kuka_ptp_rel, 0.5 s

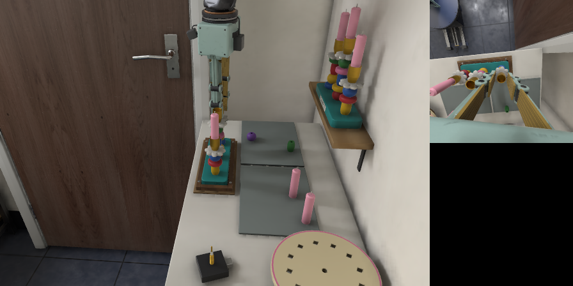R joints -45 49 86 0 45 59, 652 626 157, 0 0 -100, 24 97 0, 36. Torso joints 158. Base. Camera 711 -254 599, -7 84 -54, 100 8 -1

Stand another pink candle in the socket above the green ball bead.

PTP_REL {A1 2.37, A2 -0.59, A3 -3.43, A4 -0.19, A5 4.02, A6 -2.77}
